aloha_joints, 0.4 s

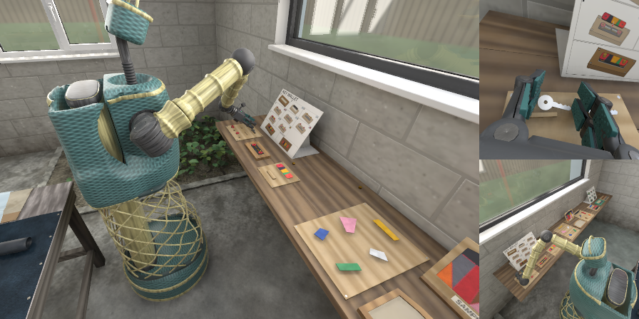R joints 118 -12 48 99 67 74 137, 748 194 38, 76 -27 -59, -34 -94 0, 55. Torso joints 598. Base. Camera 32 -1070 733, 36 74 -57, 90 -44 1
[2.061, -0.212, 0.844, 1.732, 1.171, 1.300, 2.389, 0.49, 0.598, 0.000, 0.000, 0.000]

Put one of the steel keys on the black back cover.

[2.109, -0.183, 0.875, 1.758, 1.196, 1.305, 2.355, 0.47, 0.598, 0.000, 0.000, 0.000]
